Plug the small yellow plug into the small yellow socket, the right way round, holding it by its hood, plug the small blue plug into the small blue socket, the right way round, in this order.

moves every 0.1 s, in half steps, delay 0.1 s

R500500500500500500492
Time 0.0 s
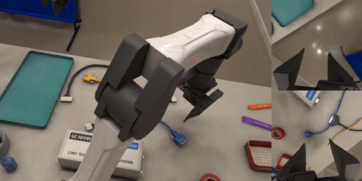C551 R540632340500600501430499571075 L435632444501600500428501570075

R491502506500504500500
R476506517500512500486
R452510533500522500500
R428514550500534500493
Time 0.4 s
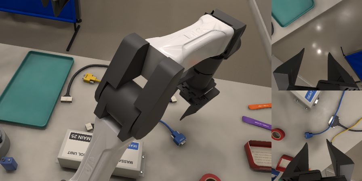C551 R538633341499600500430499571059 L435632444501600500428501570075

R407516564500546498500
R392522575502558498500
R384526584503566497500
R380528591503570497500
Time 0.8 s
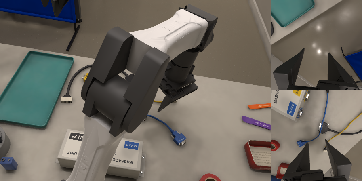C551 R524635349498600499441500581052 L435632444501600500428501570075

R380528595503572497500
R381528597503574497500
R382528595503576497500
R380530595500576498500
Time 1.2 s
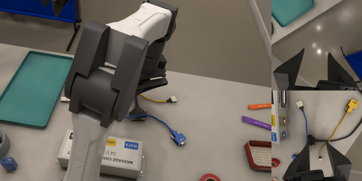C551 R505639362499600500465500594052 L435632444501600500428501570075

R380526595500578498500
R380520595500578498500
R386520592502574498500
R397526582500570498500
